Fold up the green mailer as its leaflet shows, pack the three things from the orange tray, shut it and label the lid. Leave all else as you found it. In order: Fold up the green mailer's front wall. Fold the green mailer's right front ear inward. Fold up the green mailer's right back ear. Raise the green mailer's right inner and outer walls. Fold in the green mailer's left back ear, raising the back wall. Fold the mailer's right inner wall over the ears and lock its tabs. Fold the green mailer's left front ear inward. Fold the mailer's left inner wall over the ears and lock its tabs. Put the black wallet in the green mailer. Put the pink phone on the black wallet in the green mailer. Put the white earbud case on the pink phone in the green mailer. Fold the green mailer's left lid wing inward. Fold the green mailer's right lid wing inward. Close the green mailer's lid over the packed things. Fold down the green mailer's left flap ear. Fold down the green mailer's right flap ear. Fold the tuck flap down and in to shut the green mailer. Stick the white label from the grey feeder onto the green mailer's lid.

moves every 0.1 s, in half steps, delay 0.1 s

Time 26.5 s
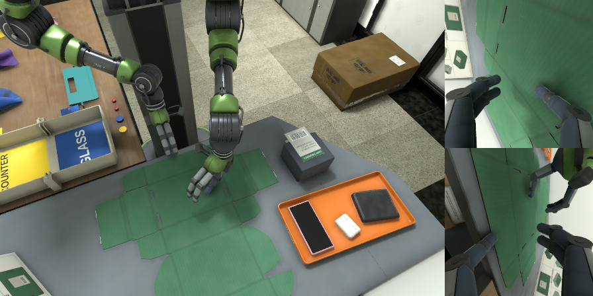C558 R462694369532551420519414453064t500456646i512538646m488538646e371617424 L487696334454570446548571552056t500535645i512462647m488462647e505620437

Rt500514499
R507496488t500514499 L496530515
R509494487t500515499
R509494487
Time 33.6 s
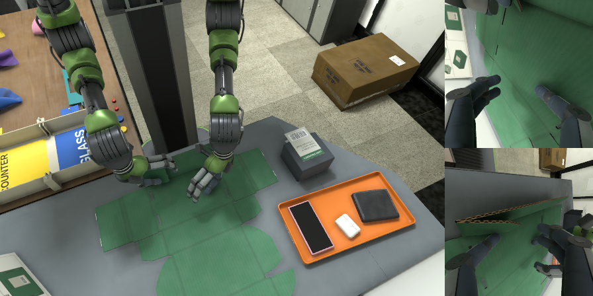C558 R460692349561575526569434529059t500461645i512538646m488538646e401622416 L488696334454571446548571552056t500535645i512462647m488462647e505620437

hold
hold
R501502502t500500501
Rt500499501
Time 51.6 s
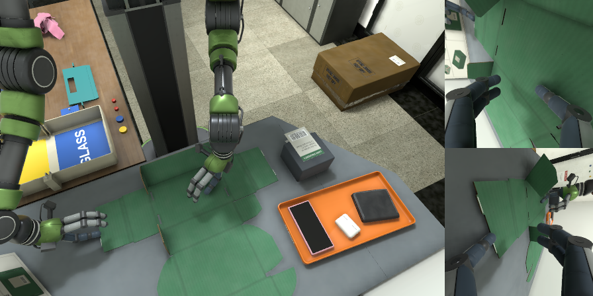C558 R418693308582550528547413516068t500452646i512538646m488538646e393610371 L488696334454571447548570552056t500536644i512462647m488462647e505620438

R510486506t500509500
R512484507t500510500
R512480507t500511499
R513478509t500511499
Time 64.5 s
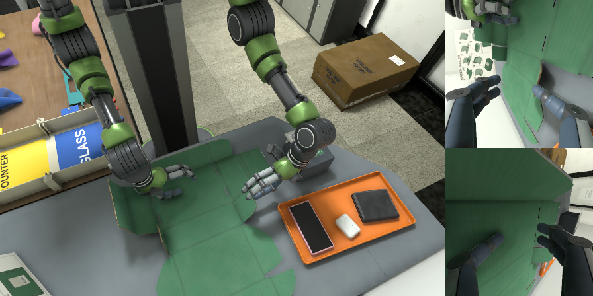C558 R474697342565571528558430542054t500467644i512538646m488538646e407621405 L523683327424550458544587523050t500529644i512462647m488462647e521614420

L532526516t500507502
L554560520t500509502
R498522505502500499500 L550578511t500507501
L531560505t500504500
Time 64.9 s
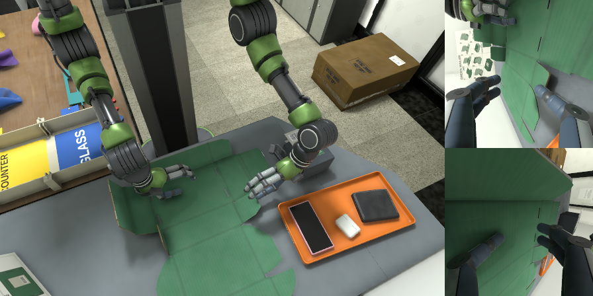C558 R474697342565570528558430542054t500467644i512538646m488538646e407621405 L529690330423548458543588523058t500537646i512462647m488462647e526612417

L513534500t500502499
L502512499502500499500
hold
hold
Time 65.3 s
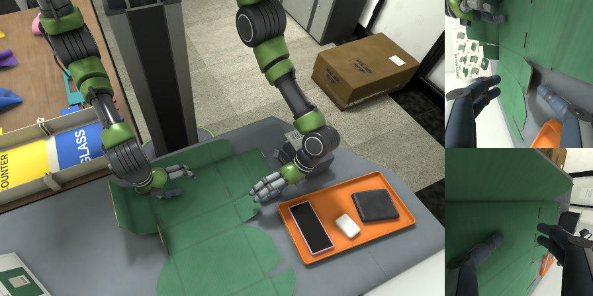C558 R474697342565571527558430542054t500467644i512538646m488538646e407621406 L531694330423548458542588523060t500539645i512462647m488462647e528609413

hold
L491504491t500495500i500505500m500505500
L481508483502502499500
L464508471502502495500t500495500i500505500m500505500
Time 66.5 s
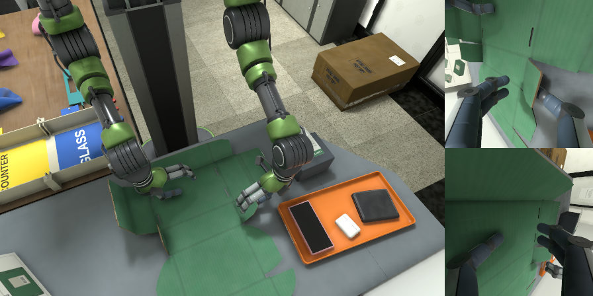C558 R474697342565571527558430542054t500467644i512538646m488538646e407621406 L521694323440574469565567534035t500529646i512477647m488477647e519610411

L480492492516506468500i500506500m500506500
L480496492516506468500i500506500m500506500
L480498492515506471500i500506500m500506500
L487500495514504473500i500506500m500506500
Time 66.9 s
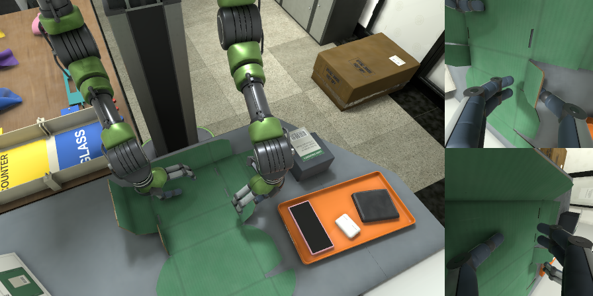C558 R474697342565571527558430542054t500467644i512538646m488538646e407621406 L518693322457587479579548538029t500531646i512485647m488485647e513610408

L492502497512502479500i500506500m500506500
L499504498509500482500i500506500m500506500
L499506498508500485500i500506500m500506500
L500506500i500503500m500503500
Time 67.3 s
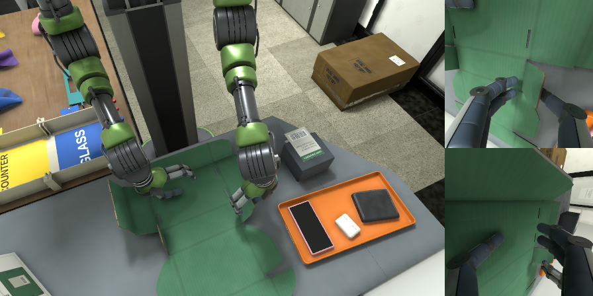C558 R474697342565571527558430542054t500467644i512538646m488538646e407621406 L517693322467593484584536540022t500531646i512492647m488492647e511608405

L500504500t500491498i500506497m500506497
Lt500479493i500513492m500513492
L502502499t500469487i500521488m500521488
L502502499t500473487i500518489m500518489
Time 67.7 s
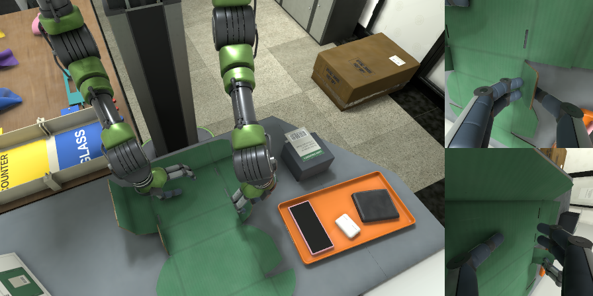C558 R474697342565571527558430542054t500467644i512538646m488538646e407621406 L518694323469594486585534540000t500517641i512502642m488502642e510608404

L504502498t500477489i500517491m500518490
hold
hold
hold
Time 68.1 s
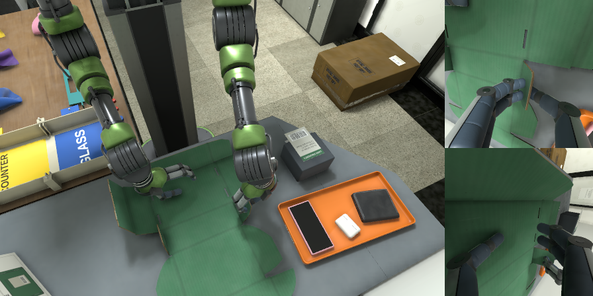C558 R474697342565570527558430542054t500467644i512538646m488538646e407621406 L518694323469594486585535540000t500517642i512503642m488503642e511608404

L479488503499504498500
L460478508496506497500
L455476522491504495500
L463480534488498494500
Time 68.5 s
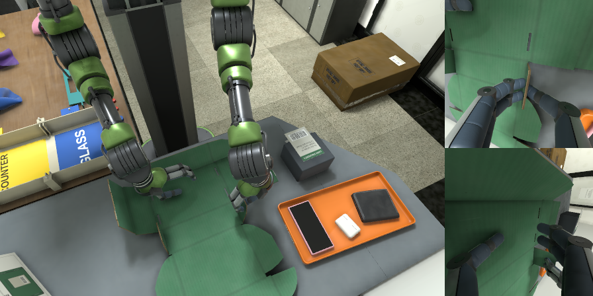C558 R474697342565571528558430541053t500467644i512538646m488538646e407621406 L514691323470594484586534537000t500517642i512503643m488502642e508610409

R498522505 L469486542486488494500t500476488i500518488m500519489
L470492548486480494500
L468500549487476495500
L468508549488474494500
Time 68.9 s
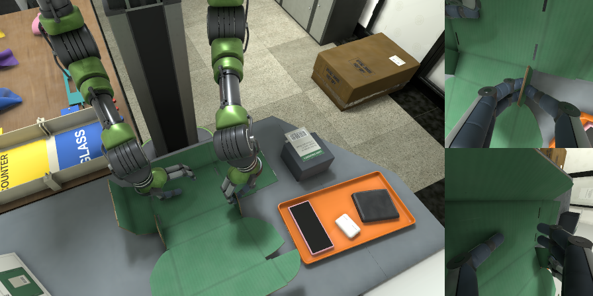C558 R474697342565571528558430541053t500467644i512538646m488538646e407621405 L509689329476593472585534541000t500516641i512503644m488501643e505616422

L467514547488472494500
L469522546490472494500t500478490i500519487m500522487
L470528543489472492500
L473534540490474494500i500520486m500523485
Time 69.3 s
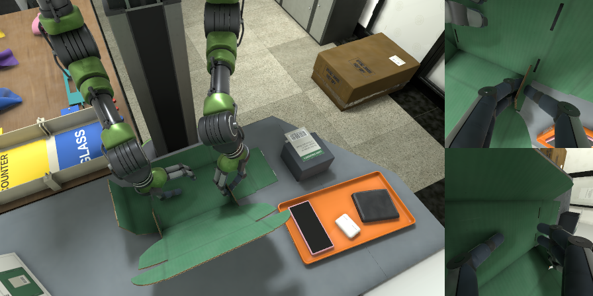C558 R474697342565571528558430541054t500467644i512538646m488538646e407621405 L505691335486591461579534551000t500515641i512502644m488500645e503619433

L479538530494480496500
L487542520t500481491i500521485m500524484
L493546512
L497546508t500483493i500523484
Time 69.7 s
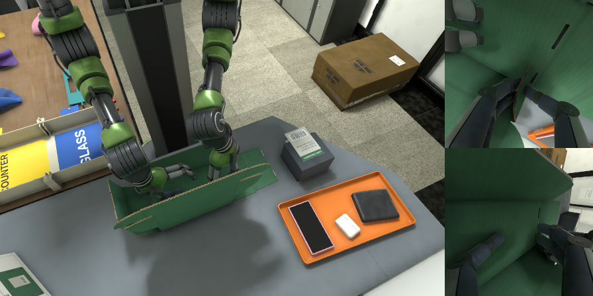C558 R474697342565571527558430542054t500467644i512538646m488538646e407621405 L502694339492589456576534556000t500513640i512501645m488500644e503620436

L500538504
Lt500481492i500521486m500521487
L504526498
hold
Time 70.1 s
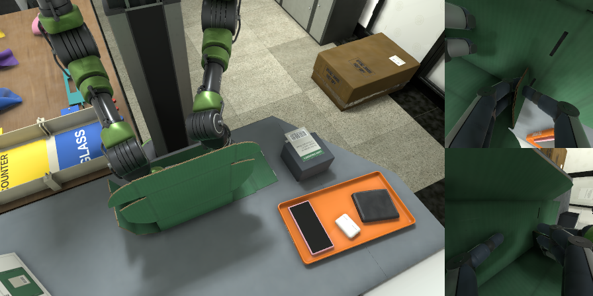C558 R474697342566570527558430542055t500466644i512538646m488538646e407621405 L502697340492589455575534556000t500511639i512499645m488499644e503620437

hold
R495484504
R493444508504502500500t500454494i500509500m500509500
R488416508509514500500t500449490i500517500m500517500
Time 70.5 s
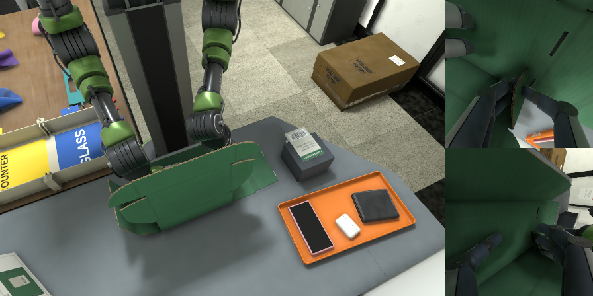C558 R474693343566570527558430542074t500449645i512540647m488540647e406621407 L502697339492589456575535556000t500510638i512498646m488498645e503620437

R487404504514526502500t500458487i500521500m500521500
R486400502519536502500t500494499
R484402503521542501500t500518508
R467422514515560499500t500523509
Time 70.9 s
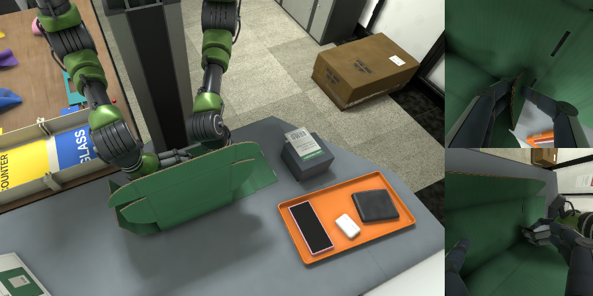C558 R471676344569569521565428524121t500421640i512559647m488559647e403622412 L502697339492589456575535556000t500510638i512498646m488499645e503620437

R449442523508578498500t500517506
R431456531502592499500
R421464529503596501500
R408480507506586508500
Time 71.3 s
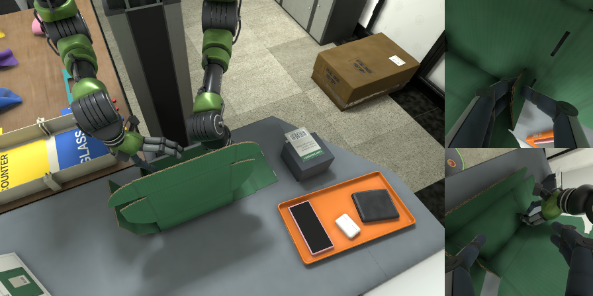C558 R460667347572568487567427488106t500437646i512560647m488560647e394621429 L502697339492589456575535556000t500510638i512498646m488499645e503620437

R397500479515574517500t500501500
R385514456523564520500
R379520447527560520500
R372522446520560515500
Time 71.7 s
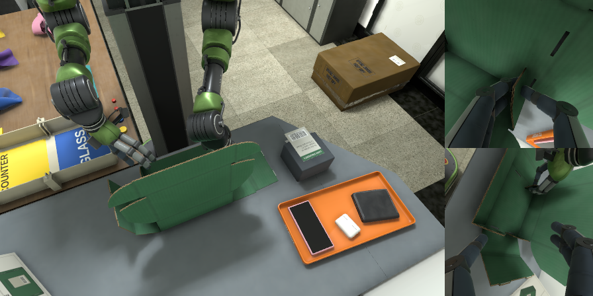C558 R441668342555577468562437453105t500438646i512560647m488560647e395620433 L502697339492589456575535556000t500510638i512498646m488499645e503620436

R371528449513556509500
R373554453513532498500
R385580456519504489500
R425598470530482483500 L504518498
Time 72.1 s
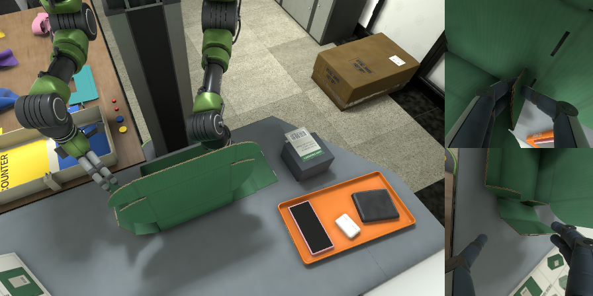C558 R419676335547581465550442435105t500439646i512560647m488560647e400621428 L502697339492589456575535556000t500510638i512498646m488498645e503620436

R473596486535478485500 L503512496
R529566510523498493500 L503506496
R565532529511524504500 L503500496
R579506539501546511500 L502500499
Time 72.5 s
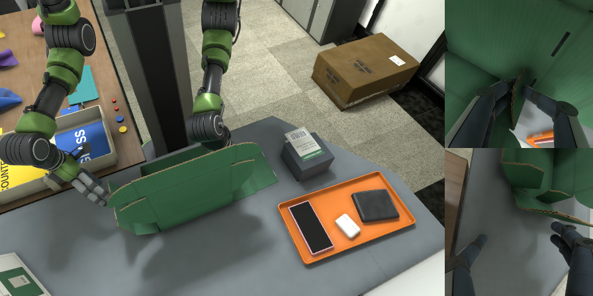C558 R419689334553582478549449429105t500439646i512560647m488560647e400622420 L502696338492590457575534557000t500510638i512498646m488499645e503620436

R575494541500556513500
R567492538502560513500
R564494536505562511500
R567498537507572510500 L499512503
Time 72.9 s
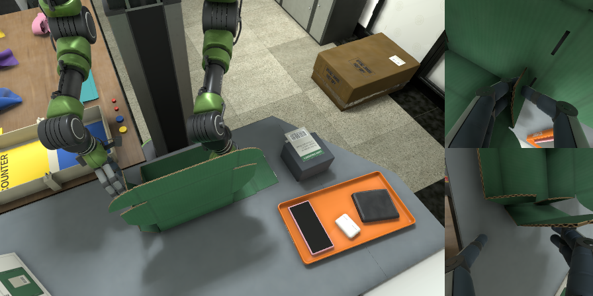C558 R431688341536586463526453416105t500439646i512561646m488560647e398621430 L502696338492590457575534557000t500510639i512498646m488498645e503620436

R571502537510580511500 L500518504
R567510523527574509500 L502524508
R558514501538560506500 L503526507
R548512493526554503500
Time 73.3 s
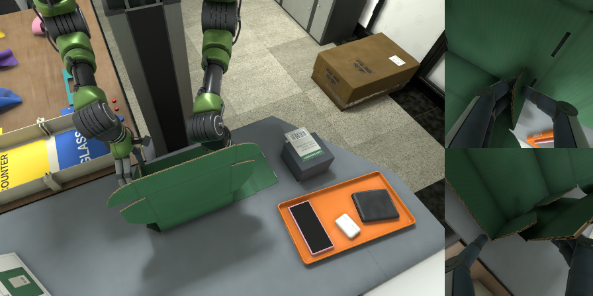C558 R442689345515592463490464407106t500438646i512563646m488560647e396621426 L502697339492589456575535556000t500510638i512498646m488498645e503620436

R544506494503550505500i500496501
R544494494499540507500 L503524505
R544482485509528505500i500495502
R534482483514516502500i500495502
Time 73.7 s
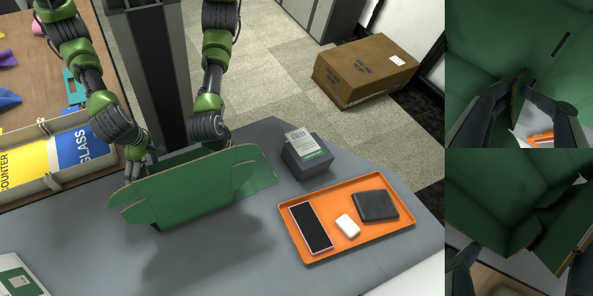C558 R449688344502594465467467411106t500438646i512562646m488560647e398622421 L502697339492589456575535556000t500510638i512498646m488498645e503620436

Ri500495501
R508496494
R505498496502498499500
Ri500496501
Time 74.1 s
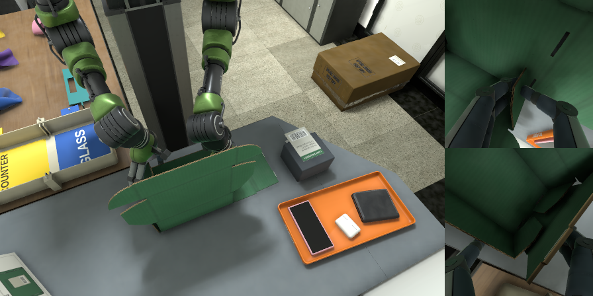C558 R451687343500595469464471411105t500438646i512561647m488560647e400622417 L502697339492589456575535556000t500510638i512498646m488498645e503620436

hold
R514498498498498501500 L502520504
R533496500495498503500 L502514499
R552494502492494502500 L501510497
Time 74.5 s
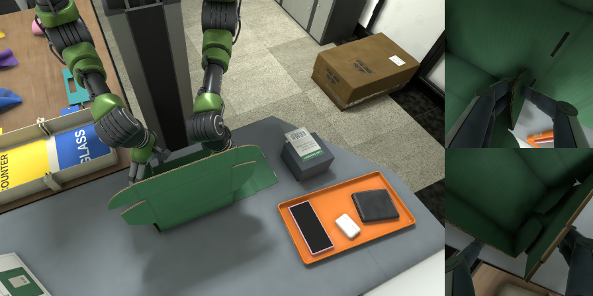C558 R452687343500595468464470412105t500438645i512561647m488560647e400622417 L502697338492589456575535556000t500510638i512498646m488498645e503620436

R562494503494488501500i500495500 L500504496
R562496508496482497500 L500502496
R554500510497480490500
R543504510499488485500i500494501
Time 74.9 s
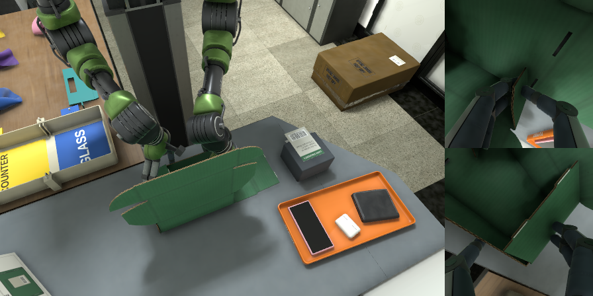C558 R462686344503594465471468410105t500438645i512561646m488560647e402622415 L502696337492590457575534557000t500510639i512498646m488499645e502620435

R532504511503502483500t500501500
R523510511506510490500
R517518507511512499500
R510528502513508509500i500497501m500496501
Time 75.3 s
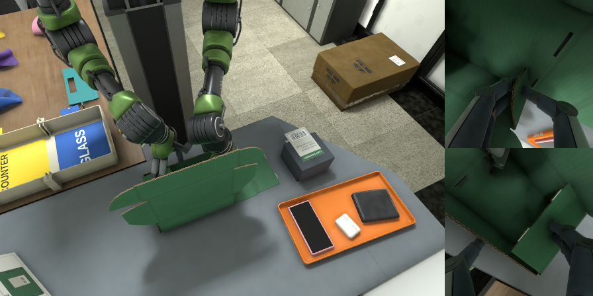C558 R467687345508594468466472410106t500438645i512558647m488565645e402622414 L502696337492590456575534557000t500511639i512498646m488499645e503620435

R504534498514506515500i500500501
R498532496512506516500i500503500m500492502
R495522498510504511500i500504499m500491502
Rm500489502
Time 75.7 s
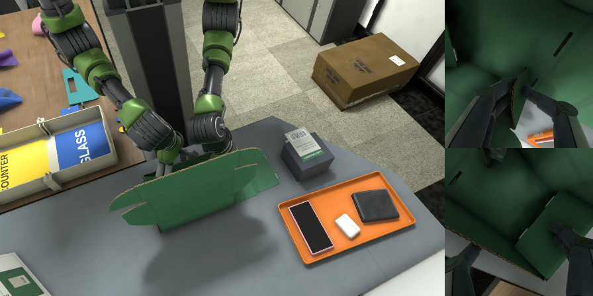C558 R468691345498596473465474410107t500439645i512559647m488566645e407621409 L502696337492590456575534557000t500510639i512498646m488499645e502620435

hold
Rm500489503
R494506501502500499500m500490502
Rm500492502
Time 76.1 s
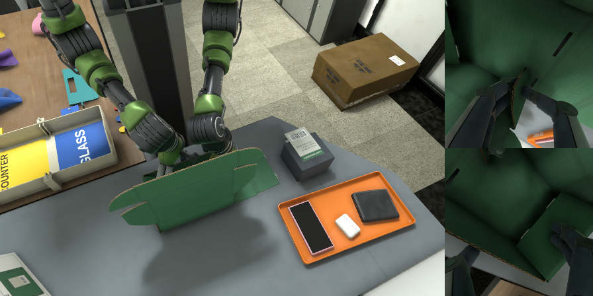C558 R468692345498597474465475410104t500439645i512560646m488559647e407621409 L502696337492590457575534557000t500510639i512498646m488499645e502620435

R495510498504502500500 L499510503503502501500t500487494i500521487m500519489
R497520495511504504500 L500518504505504506500t500491497i500517490m500515492
R498532492518508509500m500497501 L500530504509508509500t500494499i500515492m500512494
R495540494525510515500m500499501 L500540504511510513500t500497500i500513493m500511495
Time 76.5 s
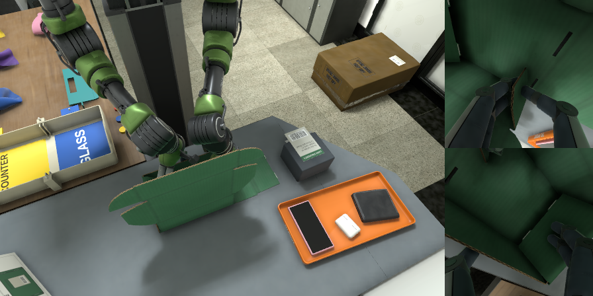C558 R468694345495597478464478409102t500439645i512560646m488555648e410621406 L502697337489590458575535556000t500510639i512497646m488499645e503620434

R488540494527508520500m500501500 L500550504512512512500t500499502i500512494
R478530495526500521500m500503500 L500556504512512512500t500500502i500512494m500510495
R471518492520494519500m500504500 L500548504511510510500t500500502i500511495m500509496
R465512492515492517500m500506499 L500534504508508507500i500510496m500508497
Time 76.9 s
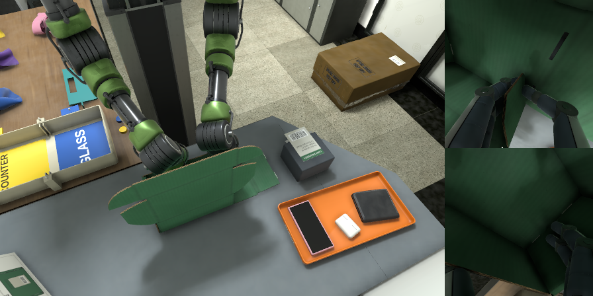C558 R466699344484598492465487407100t500438645i512560646m488551648e416618397 L502702337480591464576537553000t500512640i512497645m488499645e503619430

R461512492512494516500m500510499 Lt500500501i500510496
R462510490505498511500m500511499
R463506487501504506500m500513499 Lm500508496
R461502488495506503500m500516498 Lt500500502i500513496m500509496
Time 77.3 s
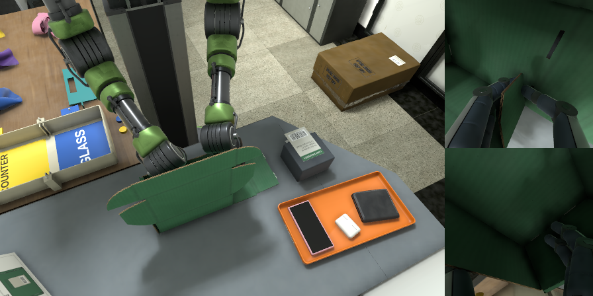C558 R462699343477597494470487405100t500438645i512560646m488550648e418617394 L502702337477591465576539552000t500511640i512495646m488498646e504618429

R465500488m500518497
R476502492501506497500m500518496
R482508495507504497500m500519496
R486512498513502496500t500500501m500520496
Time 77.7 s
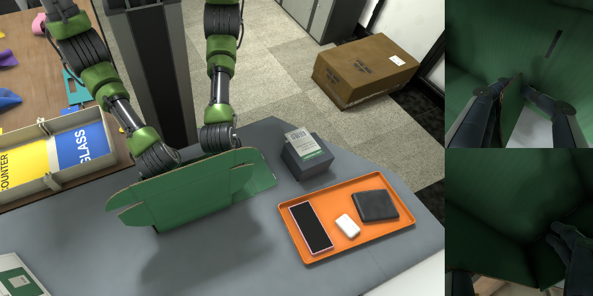C558 R459699342479597494470487405101t500439645i512560646m488553648e417618395 L502702337477591465576539552000t500510640i512494647m488498647e504618429

R484514499516500497500m500521495 Lt500500501i500515495m500511495
R485514496m500521495
Rm500521495
Rm500521494
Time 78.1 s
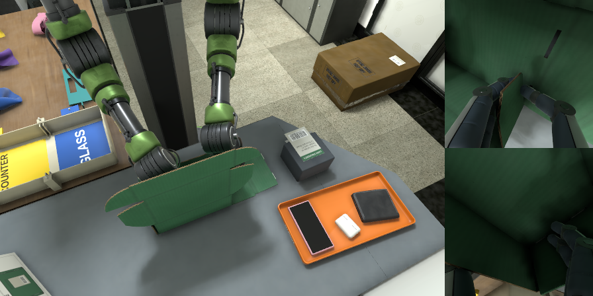C558 R459700343480598499472493404103t500438646i512560646m488557647e418617393 L502702337477591465576539551000t500510641i512493647m488497647e504618429

Rm500522494
Rt500500499m500522494
hold
Rm500523493
